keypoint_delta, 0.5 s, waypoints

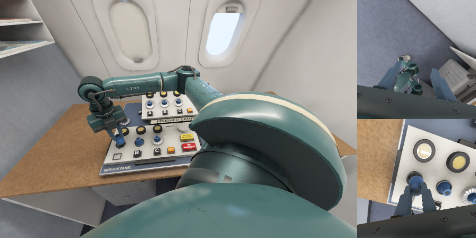R -248 375 316, 1 100 0, 80 -1 60, 18. L -417 279 -334, 0 100 0, -54 0 84, 60. Base. Head -57 42. Camera 475, 0 67 75, 100 0 0

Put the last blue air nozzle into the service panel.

R496505499514500510485501487 L500500500 B500500500
